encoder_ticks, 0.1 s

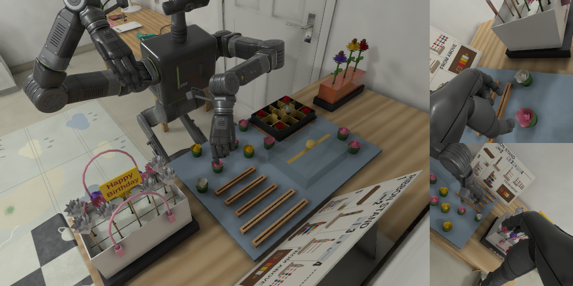R joints 151 73 -70 115 -68 115 -136, 296 -325 354, 0 0 -100, 99 11 0, 96, tips 15 -12 123, 21 106 124, 4 106 125, -13 107 122, -28 104 102. L joints 110 -2 -88 76 78 -64 37, 523 -186 112, -1 1 -100, -70 71 1, 30, tips 15 -16 124, 15 -78 125, 6 -43 74, -10 -40 66, -21 -39 59. Torso joints 174. Base. Camera 1020 -546 723, -60 42 -67, 62 78 -6
3761,2877,1256,3357,1274,3360,500,96,15,-12,123,21,106,124,4,106,125,-13,107,122,-28,104,102,3302,2026,1051,2914,2936,1319,2474,30,15,-16,124,15,-78,125,6,-43,74,-10,-40,66,-21,-39,59,174,0,0,2048

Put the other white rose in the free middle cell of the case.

3762,2876,1257,3357,1275,3360,501,96,15,-12,123,21,106,124,4,106,125,-13,107,122,-28,104,102,3304,1911,1044,2761,2950,1338,2435,30,15,-15,124,15,-78,125,6,-43,74,-10,-40,66,-22,-39,59,174,0,0,2048
